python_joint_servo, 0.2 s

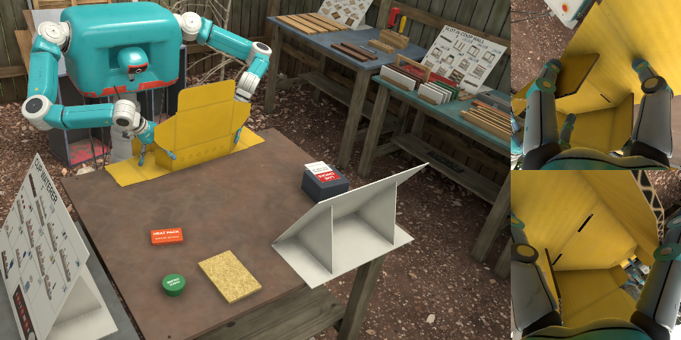R joints 53 31 -45 90 84 -69 -39, 476 -26 822, -4 66 -75, -1 75 66, 126, tips 0 -105 99, 105 0 99, 0 104 100, -105 0 99. L joints 45 62 -46 105 90 -68 -41, 455 236 806, 6 -46 -88, -10 88 -47, 113, tips 0 69 123, 67 0 125, 0 -57 126, -69 0 123. Torso joints 372. Base. Camera 1822 -606 1706, -67 50 -55, 54 84 9
right.servo_j([0.926, 0.547, -0.790, 1.572, 1.465, -1.212, -0.684])
right.gripper.move(0.126)
right.move_thumb(0.000, -0.105, 0.099)
right.move_index(0.105, 0.000, 0.099)
right.move_middle(0.000, 0.104, 0.100)
right.move_ring(-0.105, 0.000, 0.099)
left.servo_j([0.791, 1.088, -0.806, 1.828, 1.571, -1.192, -0.710])
left.gripper.move(0.113)
left.move_thumb(0.000, 0.069, 0.123)
left.move_index(0.067, 0.000, 0.125)
left.move_middle(0.000, -0.057, 0.126)
left.move_ring(-0.069, 0.000, 0.123)
torso.move(0.372)
base.move(0.000, 0.000, 0.000)

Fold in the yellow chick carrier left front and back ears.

right.servo_j([0.913, 0.538, -0.788, 1.550, 1.479, -1.201, -0.739])
right.move_thumb(0.000, -0.109, 0.093)
right.move_index(0.110, 0.000, 0.091)
right.move_middle(0.000, 0.105, 0.098)
right.move_ring(-0.109, 0.000, 0.091)
left.servo_j([0.770, 1.074, -0.802, 1.815, 1.584, -1.163, -0.734])
left.gripper.move(0.098)
left.move_thumb(0.000, 0.061, 0.125)
left.move_index(0.064, 0.000, 0.126)
left.move_middle(0.000, -0.058, 0.126)
left.move_ring(-0.067, 0.000, 0.124)
